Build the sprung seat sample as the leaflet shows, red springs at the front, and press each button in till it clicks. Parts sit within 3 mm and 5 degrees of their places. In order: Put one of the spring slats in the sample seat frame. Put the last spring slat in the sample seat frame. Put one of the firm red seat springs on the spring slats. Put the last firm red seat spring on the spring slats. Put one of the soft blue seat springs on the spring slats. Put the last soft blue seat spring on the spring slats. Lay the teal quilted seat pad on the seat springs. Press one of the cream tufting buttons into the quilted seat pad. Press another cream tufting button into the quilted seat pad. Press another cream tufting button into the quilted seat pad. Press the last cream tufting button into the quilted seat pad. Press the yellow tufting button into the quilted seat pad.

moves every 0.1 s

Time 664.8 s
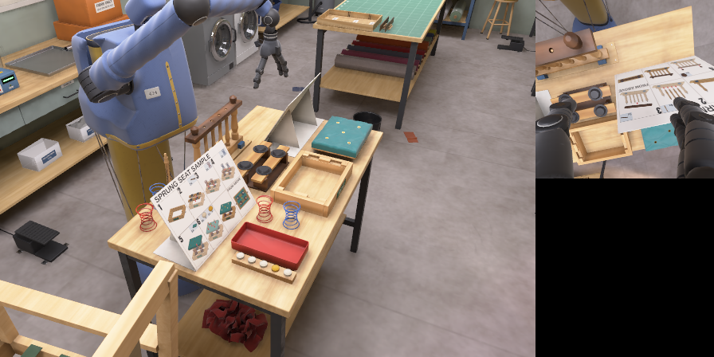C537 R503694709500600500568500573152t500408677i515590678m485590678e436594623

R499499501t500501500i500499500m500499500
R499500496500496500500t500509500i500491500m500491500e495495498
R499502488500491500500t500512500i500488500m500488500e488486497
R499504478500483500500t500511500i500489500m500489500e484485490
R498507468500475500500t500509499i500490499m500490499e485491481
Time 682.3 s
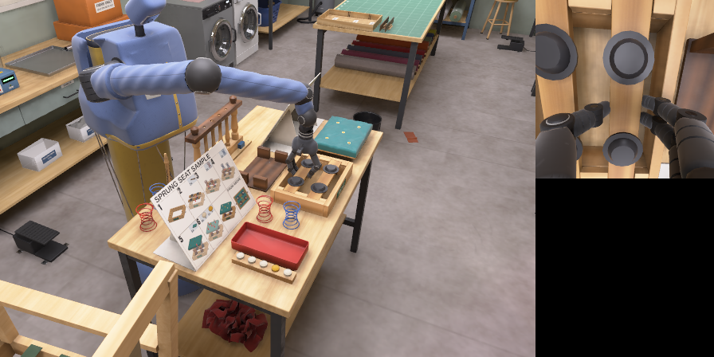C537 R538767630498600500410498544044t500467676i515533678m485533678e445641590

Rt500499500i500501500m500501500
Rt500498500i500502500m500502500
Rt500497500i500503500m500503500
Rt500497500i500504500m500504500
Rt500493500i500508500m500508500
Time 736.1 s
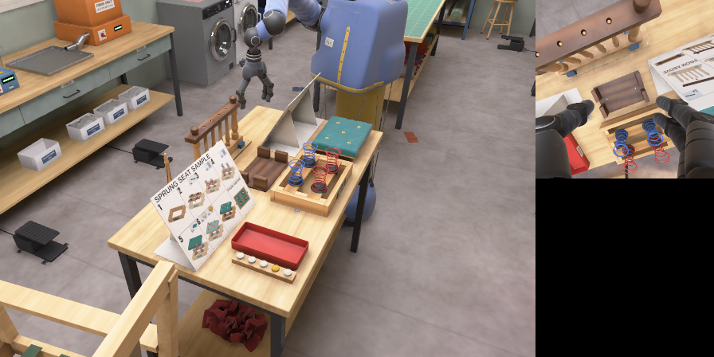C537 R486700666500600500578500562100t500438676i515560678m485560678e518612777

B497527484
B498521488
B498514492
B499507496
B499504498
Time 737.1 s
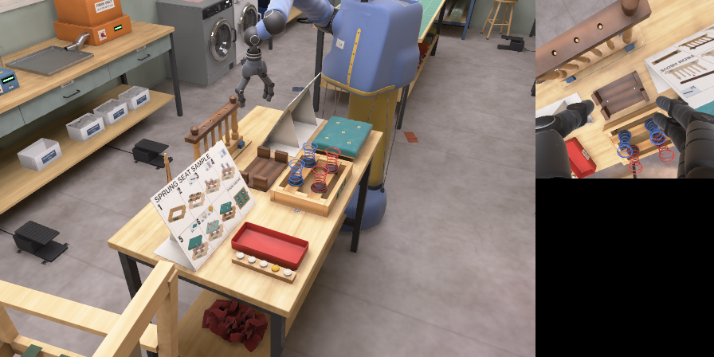C537 R486699669500600500583500555100t500438676i515560678m485560678e528611777

B480536472
B477542468
B475547464
B473551461
B471555458
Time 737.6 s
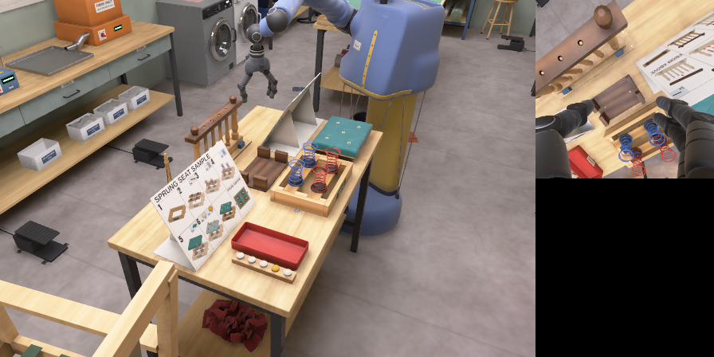C537 R489700679500600500590500544100t500438676i515560678m485560678e544611780

B469558455
B468560454
B468562453
B467563453
B467562453
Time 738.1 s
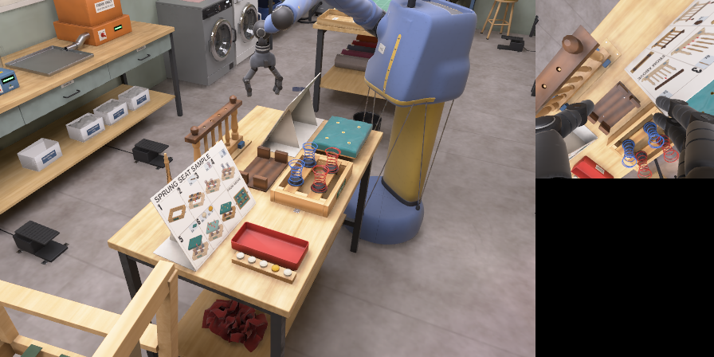C537 R495700691500600500596500527100t500438676i515560678m485560678e567612781

B468562453
B468561453
B469558455
B471555458
B472552460
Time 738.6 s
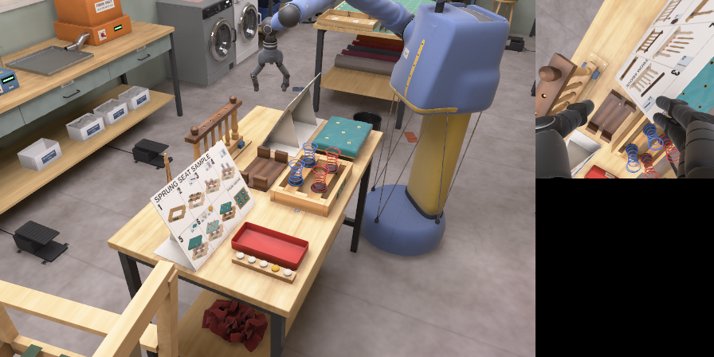C537 R503700702500600500599500510100t500438676i515560678m485560678e589612778

B474548463
B477544467
B479538471
B482532475
B486527480
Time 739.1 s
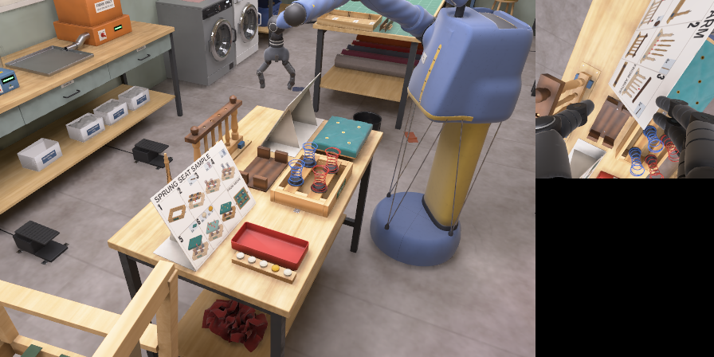C537 R510700708500600500600500498100t500438676i515560678m485560678e605612774

B489521484
B492514489
B496507494
B499504497
B500506496
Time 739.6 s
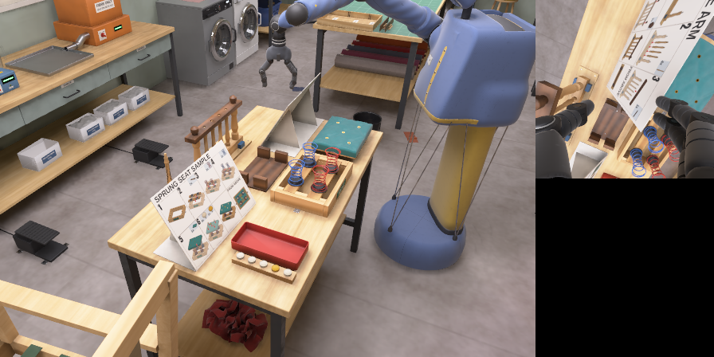C537 R512700711500600500600500494100t500438676i515560678m485560678e609612772

B500512493
B501519489
B501526484
B502533480
B502539476
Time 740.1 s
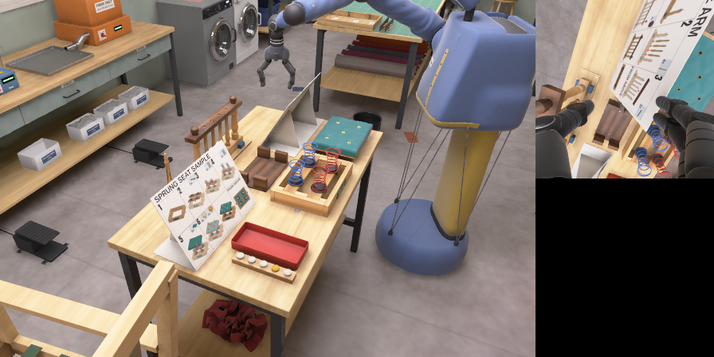C537 R509700711500600500599500489100t500438676i515560678m485560678e610612767

B502544473
B502549470
B503554467
B503559464
B504562462
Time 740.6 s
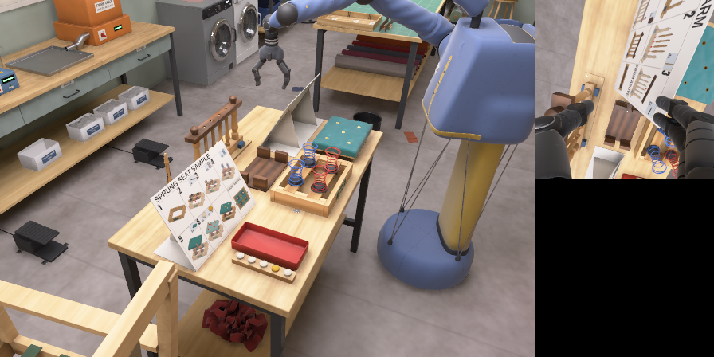C537 R503700711500600500597500477100t500438676i515560678m485560678e610612755

B504565460
B504567459
B504569458
B504570458
B504570458
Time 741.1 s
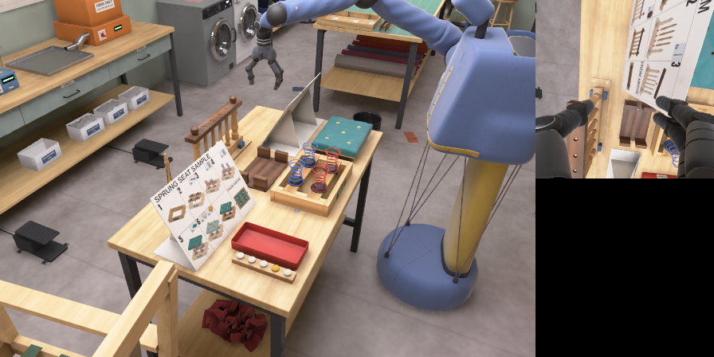C537 R495700712500600500593500462100t500438676i515560678m485560678e607612739

B504569458
B504568458
B504566459
B504563461
B503560463
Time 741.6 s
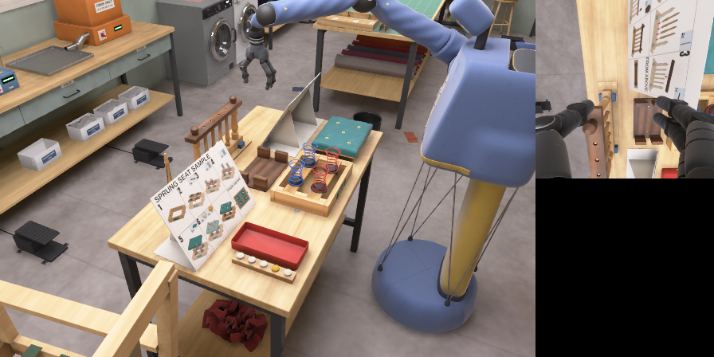C537 R488700715500600500585500448100t500438676i515560678m485560678e603612724

B503557466
B503552469
B502547471
B502542474
B502536478
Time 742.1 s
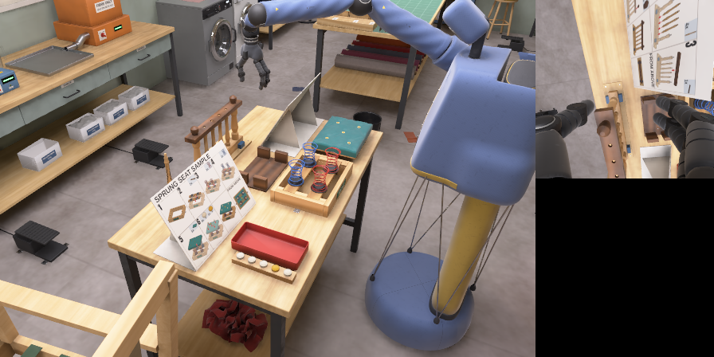C537 R482700717500600500579500438100t500438676i515560678m485560678e598612713

B501530482
B501524486
B501517490
B500509494
hold
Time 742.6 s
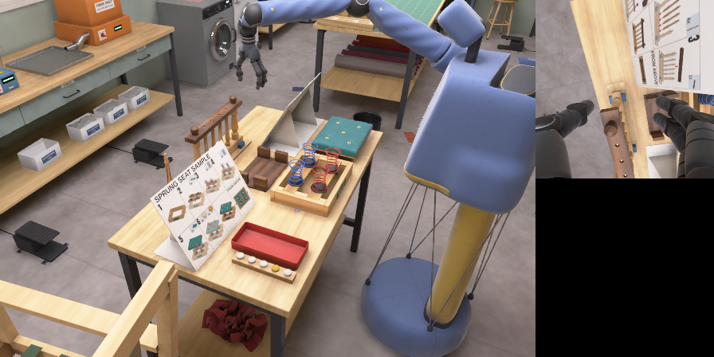C537 R480700718500600500576500435100t500438676i515560678m485560678e595612709

hold
hold
hold
hold
R512499499500496501500
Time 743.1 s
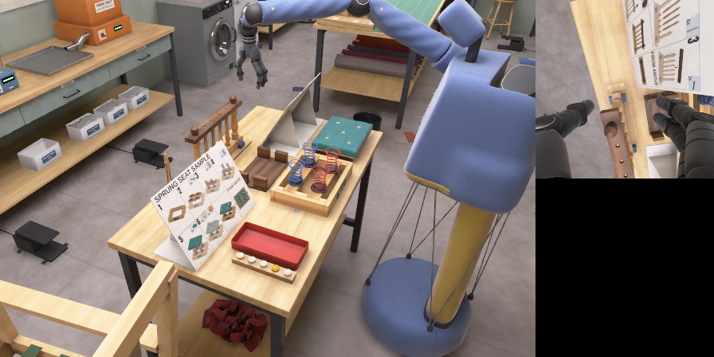C537 R480700719500600500576500435100t500438676i515560678m485560678e595612709

R525499500500492502500
R537498502500489502500
R543499502500486503500
R547500501500484503500
R553500500500482503500
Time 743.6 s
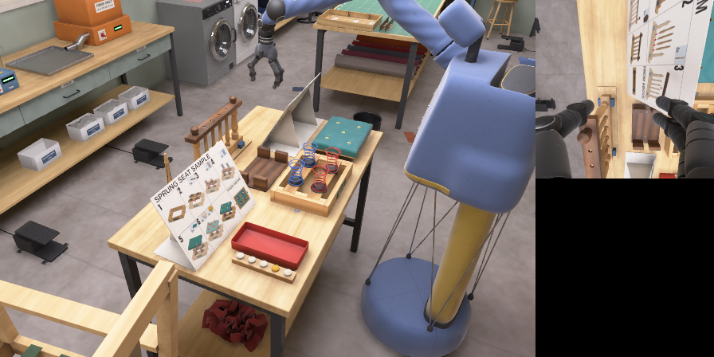C537 R499700720495600501588505453100t500438676i515560678m485560678e615598734

R558501499500480503500
R564501501501479503500e552481545
R567502501501478503500e555483542
R568502501500477503500e557488541
R568502502499476503500e558492540
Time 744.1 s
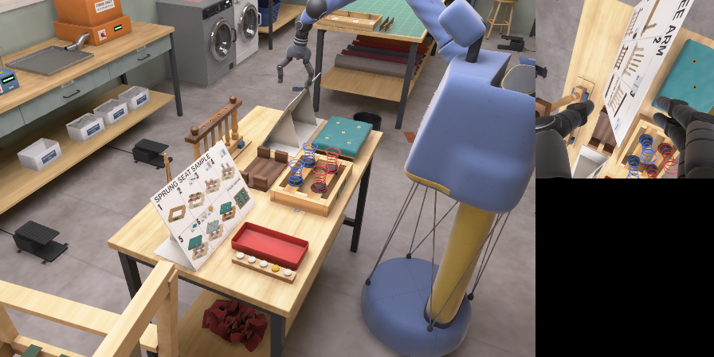C537 R534702720486599500599514493100t500438676i515560678m485560678e646587759

R568502502499476503500e560495538
R568503501499477503500e560499536
R568503501498477502500e562504535
R568502502498477502500e564508534
R568503503498477502500e566513533
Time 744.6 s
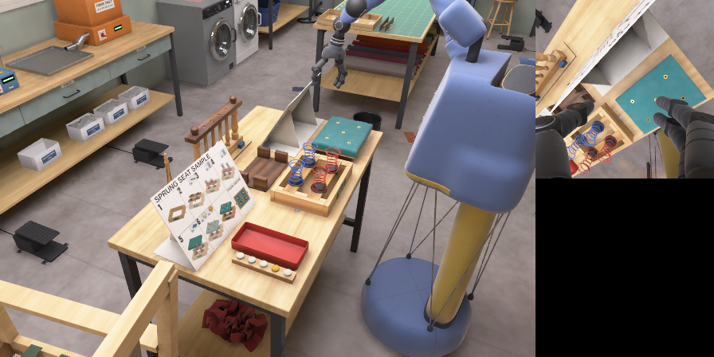C537 R572704721480598492591522536100t500438676i515560678m485560678e682586778

R567503503497476502500e568517531
R567503502497476502500e569521529
R566503502496477502500e570526527
R561505504495479502500e568532525
R555508506495480503500e565538523
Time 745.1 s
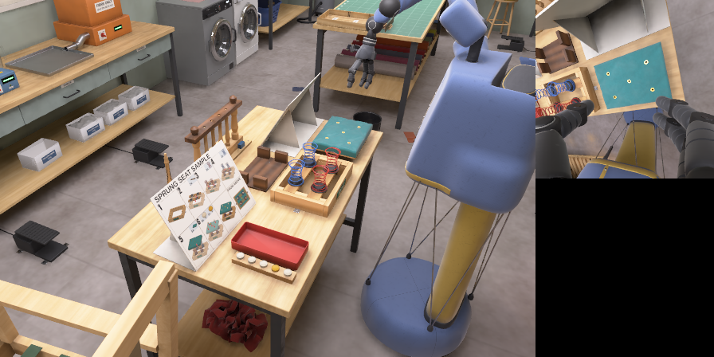C537 R608707723479595477566531569100t500438676i515560678m485560678e720598792

R544511508494483503500e558544522
R530515511492488504500e549548519
R520518513491491504500
R518518513491491505500e540559518
R514523516488492506500e542570518
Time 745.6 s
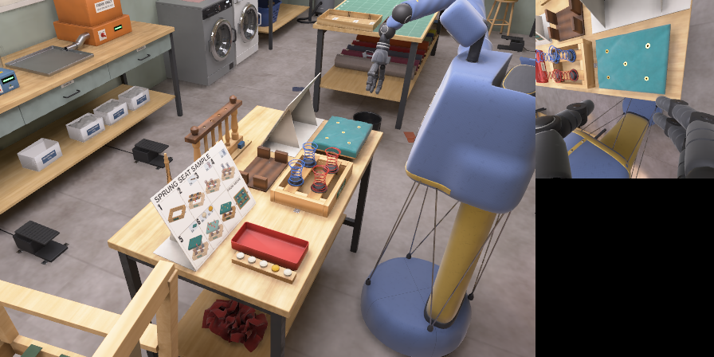C537 R625715729477588459544547577100t500438676i515560678m485560678e747624803

R507532522484495508500
R500539527482497510500
R494543529481498510500
R489543528480500510500e517544502
R488541527480501509500e509533503
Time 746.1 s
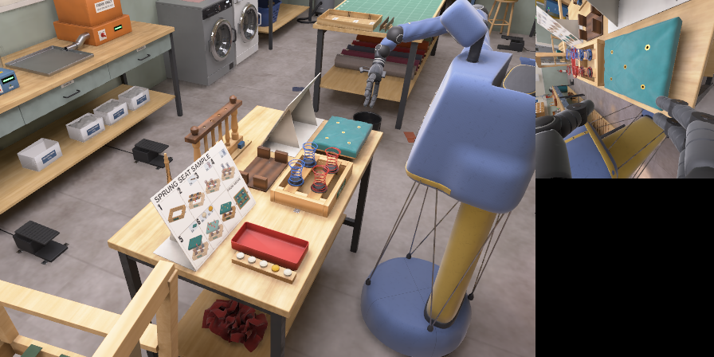C537 R624736743467564430528577557100t500438676i515560678m485560678e763656807

R489539526482501509500e498523504
R491533522485501508500e494520505
R493524516488501506500
R494520513490501505500
R494519512491501505500
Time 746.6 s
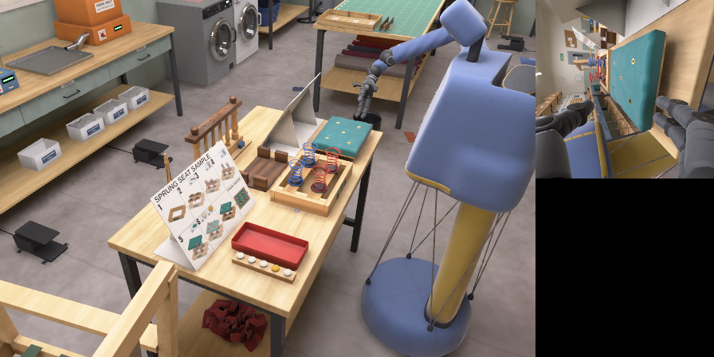C537 R619753754460537416516593534100t500438676i515560678m485560678e758666810

R494519511491501505500
R494517511492501504500
R496512508494501503500
R499505502
hold
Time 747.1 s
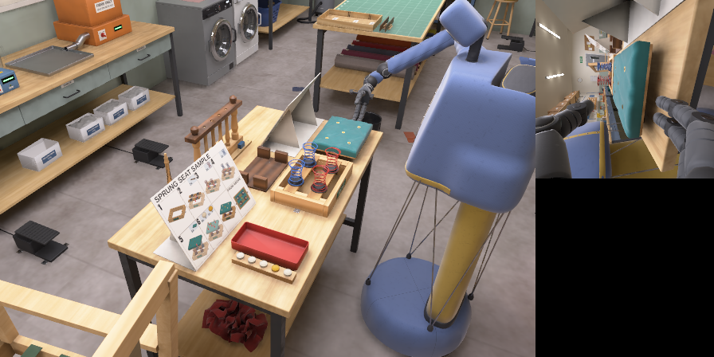C537 R617761760458524413510597522100t500438676i515560678m485560678e753673812

hold
hold
hold
hold
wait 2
R494503490503500499500
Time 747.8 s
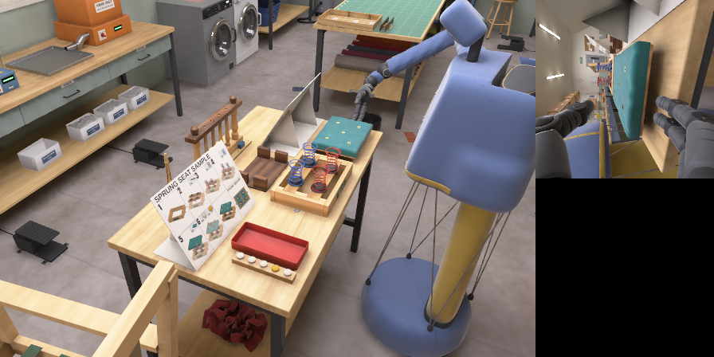C537 R617761759457524413510597522100t500438676i515560678m485560678e753673812

R488507480506500497500e490503504
R486508475508500496500e490507503
R487508474507500496500e491511503
R488505476505501498500e494513503
R490501478
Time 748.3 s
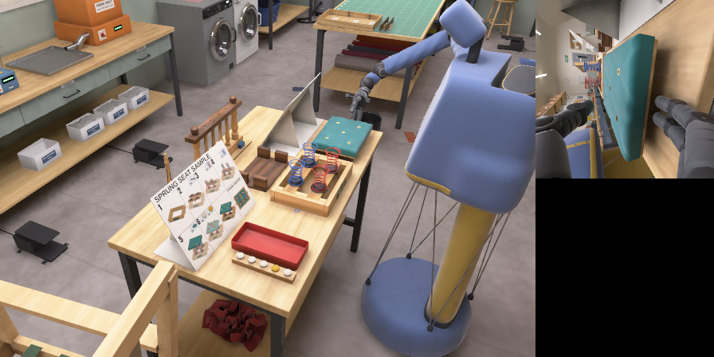C537 R609765748459536416516593532099t500438676i515559678m485559678e748676813

R491500479499500501500m500502500
R491500479497500502500i500502500m500501500
R492499480495500502500
R493499482493500503500i500503500m500502500
R495499488494501503500t500510500i500492500m500492500
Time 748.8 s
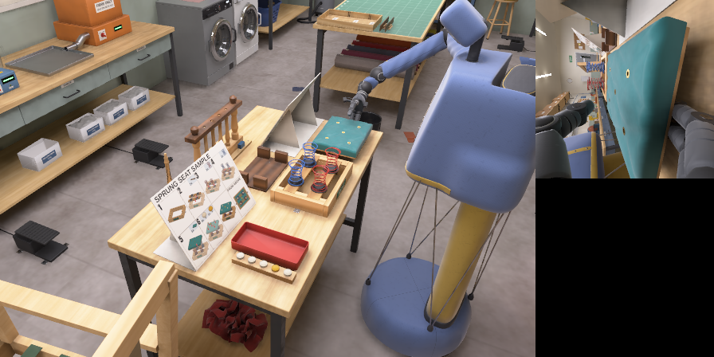C537 R605765738459531414513595528098t500438676i515559678m485559678e742680815

Rt500513500i500501500m500501500
Ri500501500m500501500
Rt500508500i500503500
Rt500511500
Rt500511500
